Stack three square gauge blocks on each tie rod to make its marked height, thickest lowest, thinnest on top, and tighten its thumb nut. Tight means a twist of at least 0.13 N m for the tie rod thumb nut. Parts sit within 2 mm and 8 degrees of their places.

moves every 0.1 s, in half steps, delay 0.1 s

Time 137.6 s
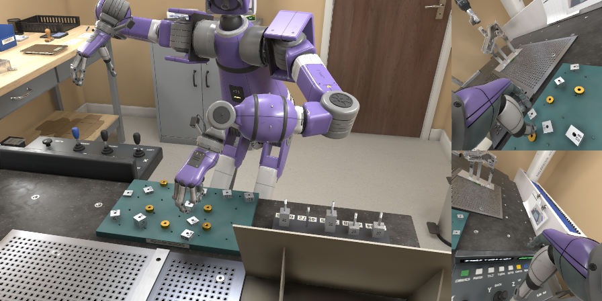C529 R400607556500600500427500432096t515488623i521606624m504606625r487607622e399585642 L474652452500600501562499579032t515477625i524430625m506430625r490460566e564609480

L400516509498512502500
L406516510498510502500e418508497
L416514508498508500500
L434514506500508500500
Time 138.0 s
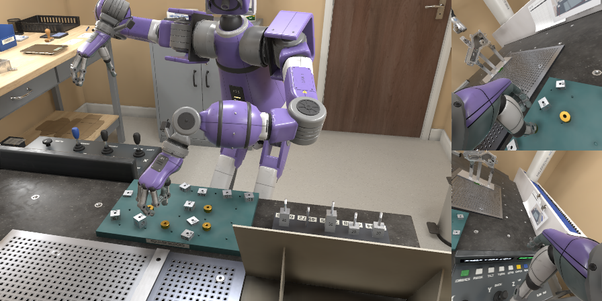C529 R400607556500600500427500432096t515488623i521606624m504606625r487607622e399586642 L453655454500600500567500574032t515477625i524430625m506430625r490460566e545611479

L454518504500506502500
L474516502
L488514501
L496508501
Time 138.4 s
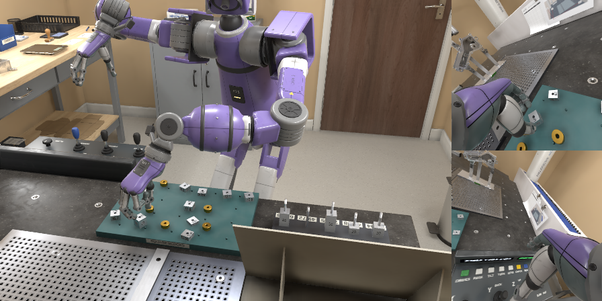C529 R400607556500600500427500432096t515488623i521606624m504606625r487607622e399586642 L446659454500600501569500572032t515477625i524430625m506430625r490460566e538613480

hold
L500500500
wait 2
L500506500
L500512500500500498500
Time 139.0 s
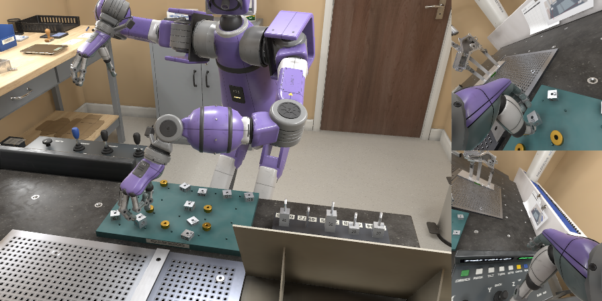C529 R400607556500600500427500432096t515488623i521606624m504606625r487607622e399586642 L446659454499600500569500572032t515477625i524430625m506430625r490460566e538613481

L500518500
L500520500
L500518500
L500512500
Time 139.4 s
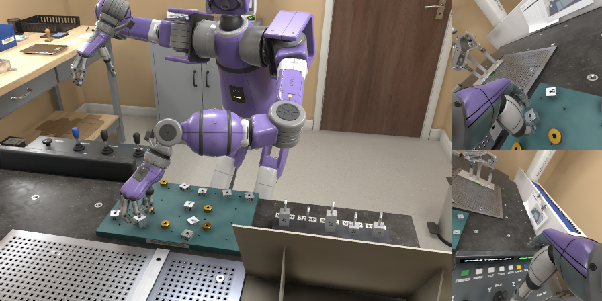C529 R400607556500600500427500432096t515488623i521606624m504606625r487607622e399586642 L446663454500600500569500572032t515477625i524430625m506430625r490460566e538615481

hold
hold
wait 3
Lt500494500i500504500m500505500
L500502498
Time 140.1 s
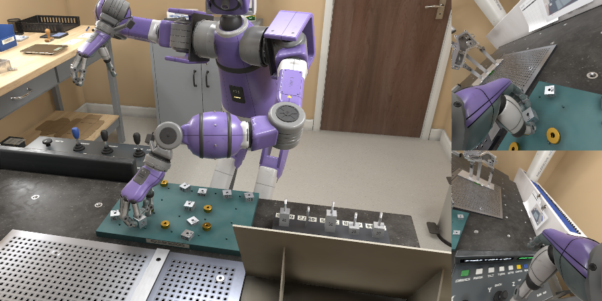C529 R400607556500600500427500432096t515488623i521606624m504606625r487607622e399586642 L446664454500600500569500572032t515477625i524430625m506430625r490460566e538615481

Lt500494500i500504500
Lt500495500i500504500m500505500
Lt500500499i500504500m500505500
Lt500498499i499500500m500501500
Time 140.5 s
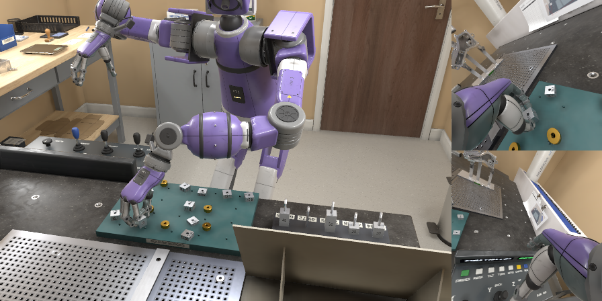C529 R400607556500600500427500432096t515488623i521606624m504606625r487607622e399586642 L446664454500600500569500572021t515472625i524435625m507435626r490460566e538615482

Lt500492498i499501500m500502499r500500499
Lt501486497i499503499m500503498r500500497
Lt501483495i499506498m499506497
Lt501485496i499507498r500500497
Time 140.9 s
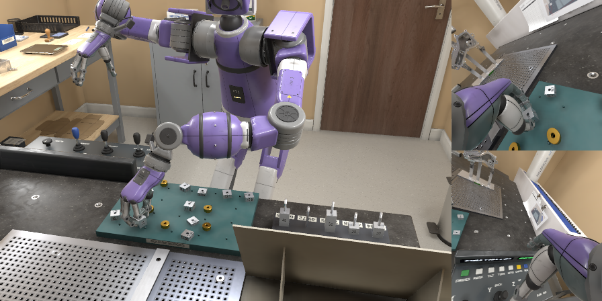C529 R400607556500600500427500432096t515488623i521606624m504606625r487607622e399586642 L446665454500600500569500572020t515470624i523435625m507435625r490460564e538615482

L500500500m499507497r500500497
Li499508498
L500498500r500500497
L504492499
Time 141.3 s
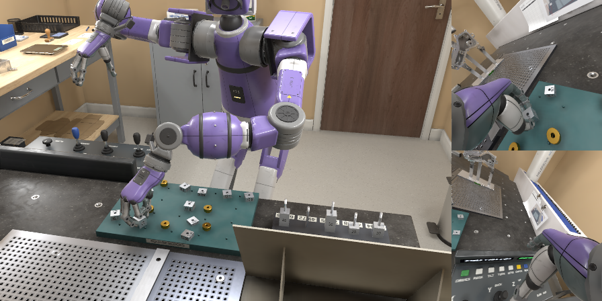C529 R400607556500600500427500432096t515488623i521606624m504606625r487607622e399586642 L446665454500600500569500572019t515469624i523435625m506435625r490460560e538615482

L510482500500498500500r500499497
L529474500500494500500
L549472500500492500500e549484489
L573474497500490500500r500499498
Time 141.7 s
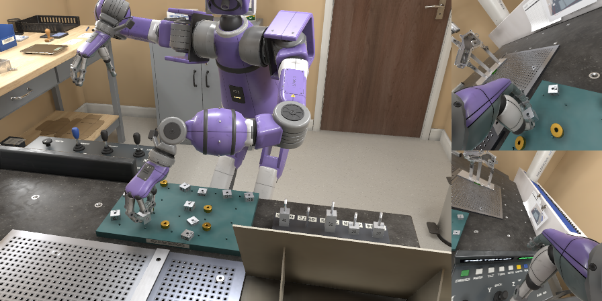C529 R400607556500600500427500432096t515488623i521606624m504606625r487607622e399586642 L452660454500600500567500575019t515470624i523435625m506435625r490459558e544613480

L589476495500486500500
L597478495500484500500
L598478497500484500500m500507498r500498499
L598478497502484500500e586478510
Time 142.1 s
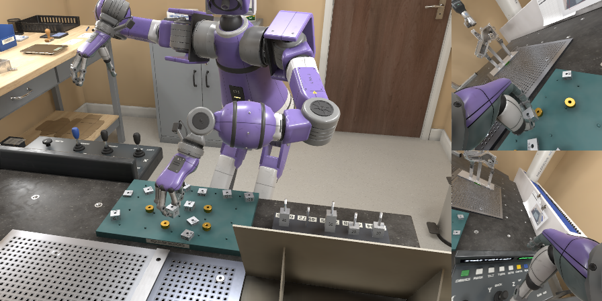C529 R400607556500600500427500432096t515488623i521606624m504606625r487607622e399586642 L472655453499600499558501582019t515470624i523435625m506435625r490458556e563611480

L599478495502484500500
L599478495500486498500
L600480497502486498500
L597478495502484500500
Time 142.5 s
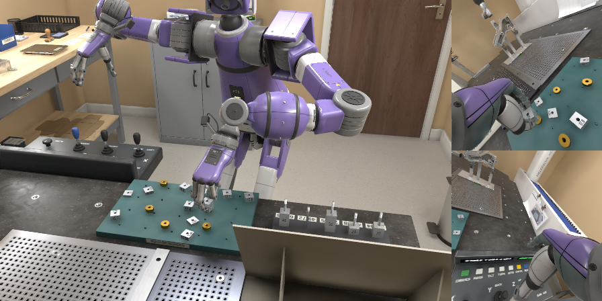C529 R400607556500600500427500432096t515488623i521606624m504606625r487607622e399586642 L494650452500600499548501588019t515470624i523435625m506435625r490456555e582606485

L597476495500484500500
L600478497500484500500
L600478497502484500500
L599478495502484498500
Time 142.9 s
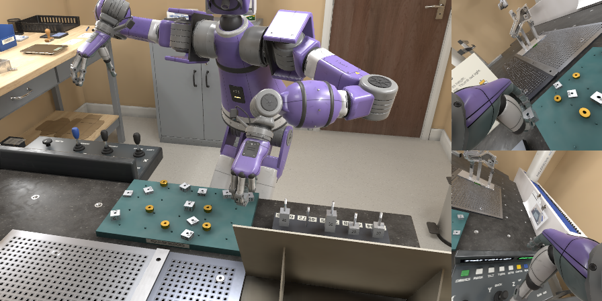C529 R400607556500600500427500432096t515488623i521606624m504606625r487607622e399586642 L516645451499600500537501593019t515470624i523435625m506435625r490456555e599598494

L597478495500486498500
L599480495500484500500
L596486498500484500500
L585496498500486500500
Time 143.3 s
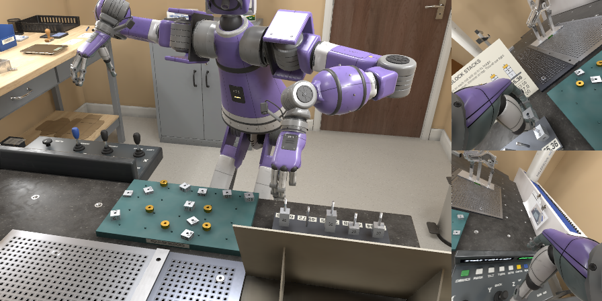C529 R400607556500600500427500432096t515488623i521606624m504606625r487607622e399585642 L538641450500600499526501597019t515470624i523435625m506435625r490456555e613589507

L577504496502488500500t500486496m500507497
L553514497502492500500
L533522499500494500500
L514520499
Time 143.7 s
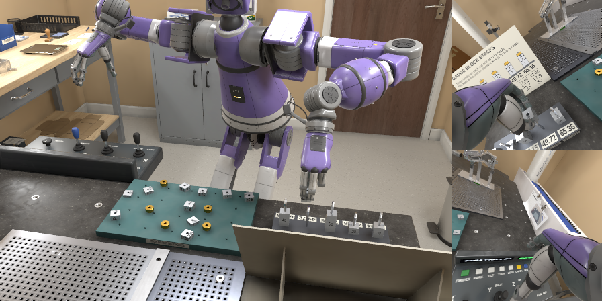C529 R400607556500600500427500432096t515488623i521606624m504606625r487607622e399585642 L550644450500600500519500598019t515470624i523435625m506435625r490456555e618583515

L506512499
L502506500
hold
hold
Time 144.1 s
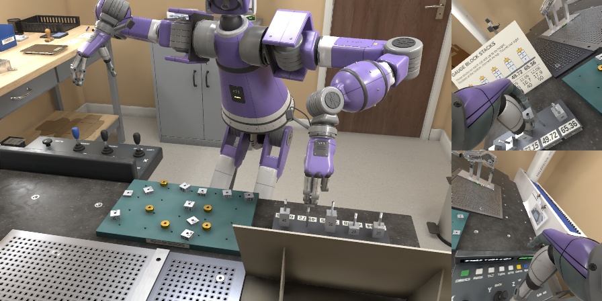C529 R400607556500600500427500432096t515488623i521606624m504606625r487607622e399585642 L551646449500600500518500598019t514470624i523435625m506435625r490456555e618583515

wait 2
L498502500
L496506499502502498500
L496510499
L498510498
L500510500
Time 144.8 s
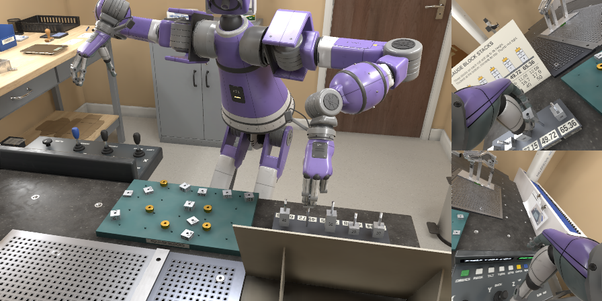C529 R400607556500600500427500432096t515488623i521606624m504606625r487607622e399585642 L550647449501600500519499598019t514470624i523435625m506435625r490456555e617584514

L500510500
L500508500
hold
hold
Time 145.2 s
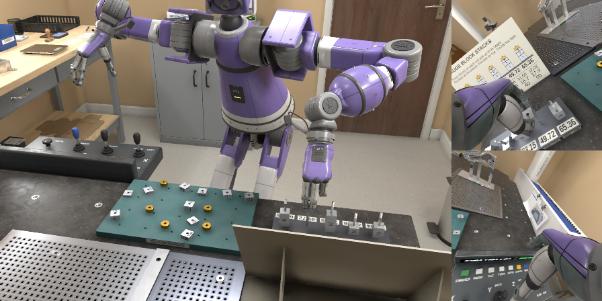C529 R400607556500600500427500432096t515488623i521606624m504606625r487607622e399585642 L550649449501600500519499598019t514470624i523435625m506435625r490456555e617584514

L500506500
L500514500
L500528500
L500538502
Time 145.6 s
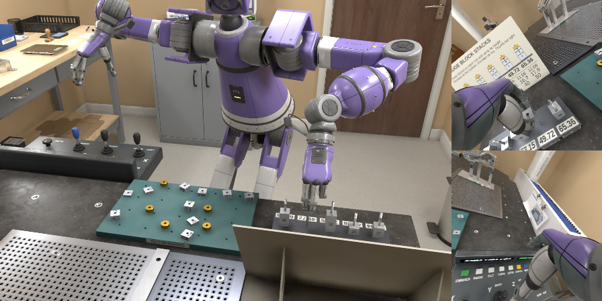C529 R400607556500600500427500432096t515488623i521606624m504606625r487607622e399585642 L550652449501600500519500598019t514470624i523435625m506435625r490456555e617585513

L500540500
L500536500
L500528500
L500522500
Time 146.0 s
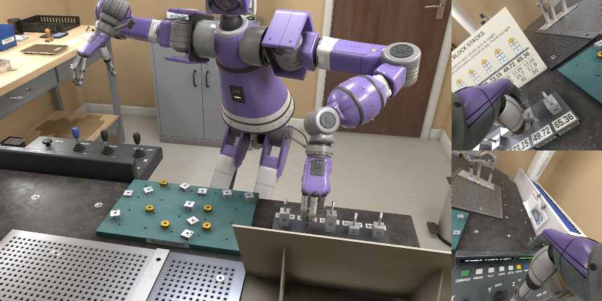C529 R400607556500600500427500432096t515488623i521606624m504606625r487607622e399585642 L550660449501600500519499598019t514470624i523435625m506435625r490456555e616587512

L500514500
L500506500t502486496i500507498
L500502500
hold
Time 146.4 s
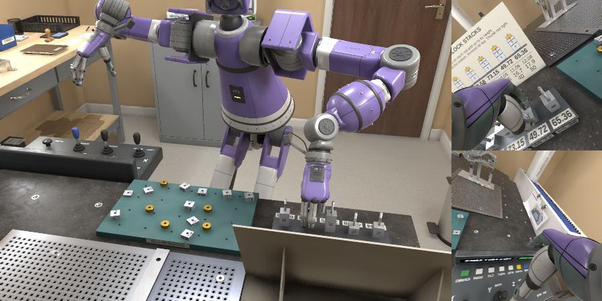C529 R400607556500600500427500432096t515488623i521606624m504606625r487607622e399585642 L551663449501600500519499598019t514470624i524435625m506435625r490456555e615588511

hold
Lt501490498i499505499m500506498
L498498500t500496499i500502499m500502499
Lt500501500i500499500m500499500
Lt500501500i500498500m500498500
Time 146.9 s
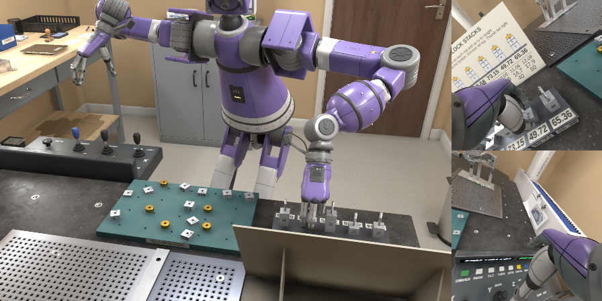C529 R400607556500600500427500432096t515488623i521606624m504606625r487607622e399585642 L550663449501600500519499598021t514471625i524435625m507435625r490456555e615588511

Lt500501500i500498500m500498500
Lt500502500i500497500m500498500
Lt501505500i500496500m500496500r500501502
L500494500i500497500r500502505
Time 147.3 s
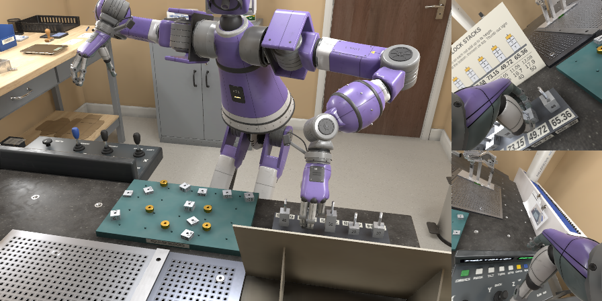C529 R400607556500600500427500432096t515488623i521606624m504606625r487607622e399585642 L550663449501600500519499598025t514473625i524432625m507432625r490456555e615588511

L500482502500502500500r500503506
L500468502500506500500r500502507
L497452503500510500500r500501505
L491444508500520500500r500500504
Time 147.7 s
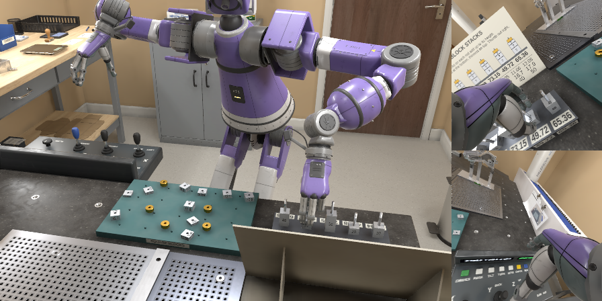C529 R400607556500600500427500432096t515488623i521606624m504606625r487607622e399585642 L550657450501600500522500597032t515477625i524430625m507429625r490460563e617585513

L486444513502534500500e512488520
L479450519502548500500
L474462524500560500500
L471478527500568500500
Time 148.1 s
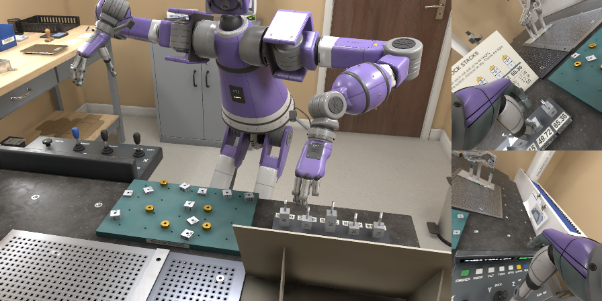C529 R400607556500600500427500432096t515488623i521606624m504606625r487607622e399586642 L546646453501600500550499587032t515477625i524430625m507429625r490459566e619583517

L471490527502572500500
L471500527502572500500
L469506527500572502500
L467512528500574502500
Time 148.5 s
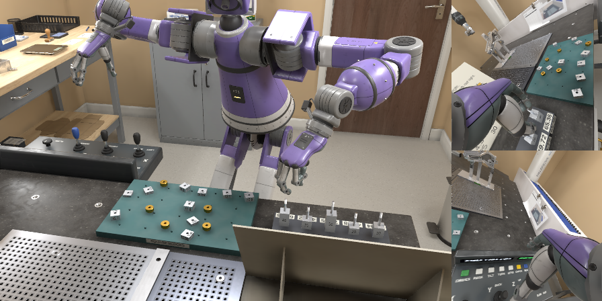C529 R400607556500600500427500432096t515488623i521606624m504606625r487607622e399586642 L540644459502600500588499548032t515477625i524430625m507429625r490459566e618584515

L469516527502574500500
L469518529502574500500
L469520529500574500500
L469522527500572500500
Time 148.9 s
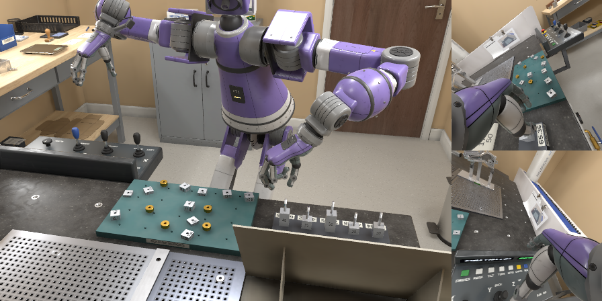C529 R400607556500600500427500432096t515488623i521606624m504606625r487607622e399586642 L533647466501600500600499494032t515477625i524430625m507429625r490459566e612590506

L469522527500572500500
L469522527500572500500e451532451
L469522527502570500500e447528452
L471520527502570500500
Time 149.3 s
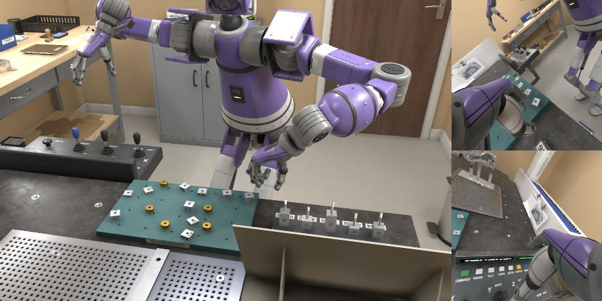C529 R400607556500600500427500432096t515488623i521606624m504606625r487607622e399585642 L526652472500600499582499442032t515477625i524430625m507429625r490459566e601598496

L469520529500572500500
L469522527500570500500
L474522522500562500500
L478520521500552500500
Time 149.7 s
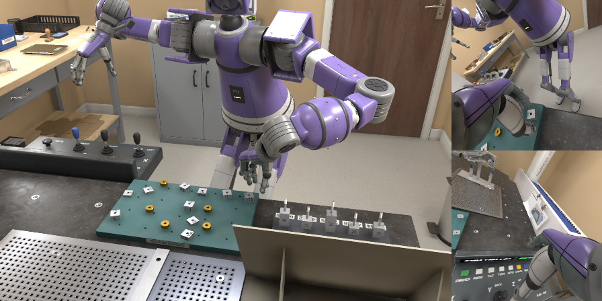C529 R400607556500600500427500432096t515488623i521606624m504606625r487607622e399586642 L520657478500600500541500409032t515477625i524430625m507429625r490459566e588605488

L485518516500536498500
L490518510500524498500
L495516505500512500500
L498512500
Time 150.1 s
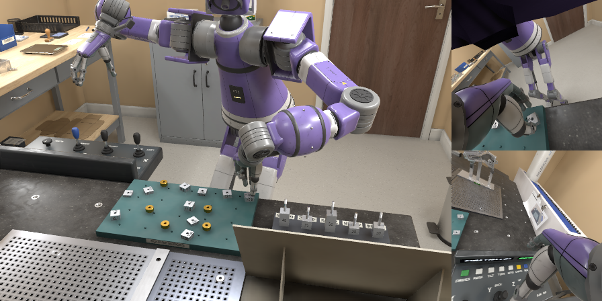C529 R400607556500600500427500432096t515488623i521606624m504606625r487607622e399586642 L517661481500600500516500401032t515477625i524430625m507429625r490459566e582608486

hold
L500502500500500500500
hold
hold
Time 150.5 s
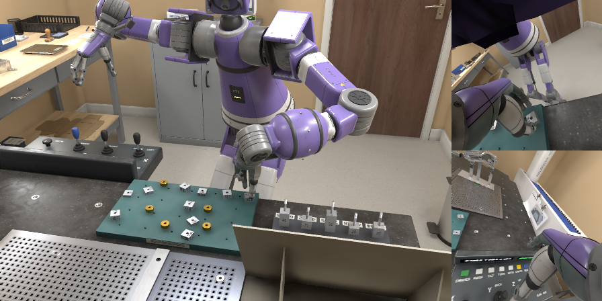C529 R400607556500600500427500432096t515488623i521606624m504606625r487607622e399586642 L516662481500600500516500401032t515477625i524430625m507429625r490459566e582608485

hold
L500510500
L500520500
L498520500e496502499
L498514500e498498498
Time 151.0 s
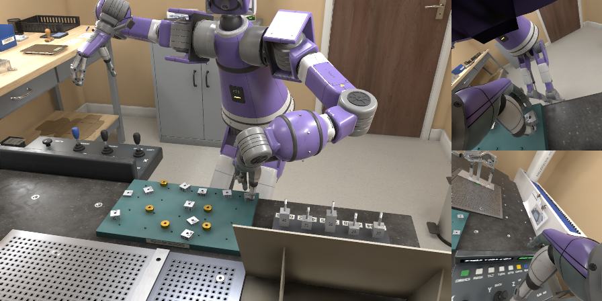C529 R400607556500600500427500432096t515488623i521606624m504606625r487607622e399585642 L516665481500600500515500401032t515477625i524430625m507429625r490459566e582609486

L500508500
hold
hold
hold
hold
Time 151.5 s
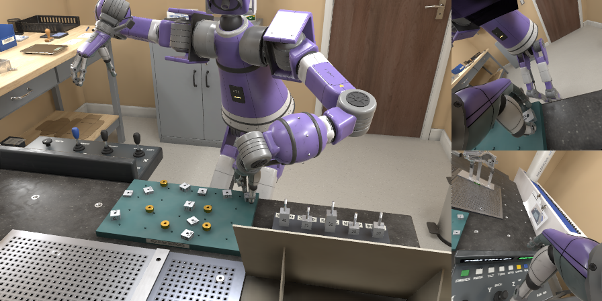C529 R400607556500600500427500432096t515488623i521606624m504606625r487607622e399585642 L516666481500600500516500401032t515477625i524430625m507429625r490459566e582609486

L500502500t500494500i500504500m500505500
hold
Lt500494500i500504500m500505500
Lt500495500i500504500m500505500
Lt500499500i500504500m500505500
Lt500498499i499500500m500501499
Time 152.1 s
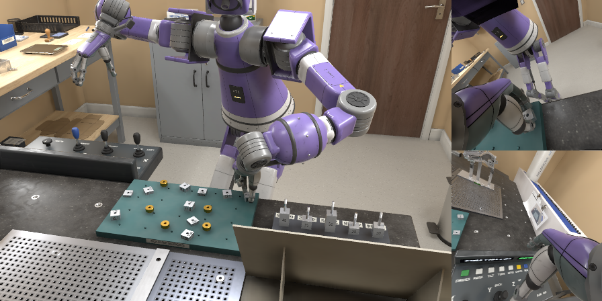C529 R400607556500600500427500432096t515488623i521606624m504606625r487607622e399585642 L516666481500600500516500401021t515472625i524435625m507435626r490459566e582609486

Lt500492497i499502499m499502498
Lt501485496i499503499m499504498r500500497
Lt501484495i499506498m499507497
Lt501486496i499507498r500500497
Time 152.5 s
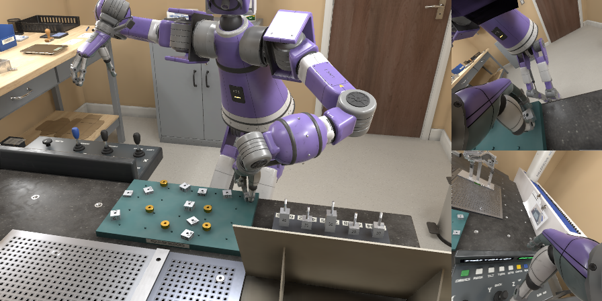C529 R400607556500600500427500432096t515488623i521606624m504606625r487607622e399585642 L516666481500600500516500401020t515469624i524434625m506435625r490459563e582609486

Lr500500497
hold
L500498500r500500497
L500490500
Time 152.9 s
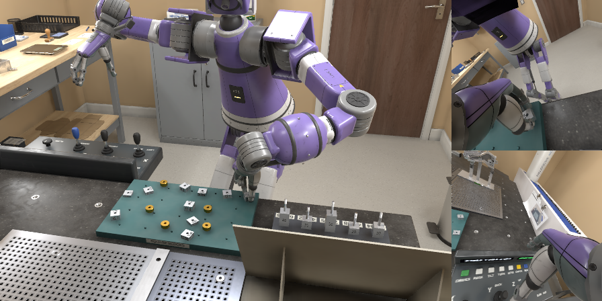C529 R400607556500600500427500432096t515488623i521606624m504606625r487607622e399585642 L516666481500600500516500401019t515469624i523435625m506435625r490459560e582609486

L502480498502496500500r500499497
L507474496502490500500
L513470493500484500500
L520474490500476500500r500499498
